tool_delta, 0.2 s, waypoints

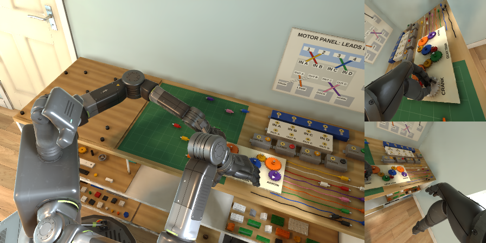R 176 734 478, 0 100 0, 96 0 27, 96, tips 15 -12 123, 21 106 124, 4 106 125, -13 107 122, -28 104 102. L 182 1010 797, 0 100 0, -100 0 -7, 12, tips 15 -34 124, 24 -60 125, 6 -61 126, -10 -41 57, -21 -41 52. Base. Camera 1058, 3 72 69, 100 -4 0

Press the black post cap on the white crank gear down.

R500500500 L500500495500500500502t500501500i500498500m500498500r500500501l500501501 B500500500
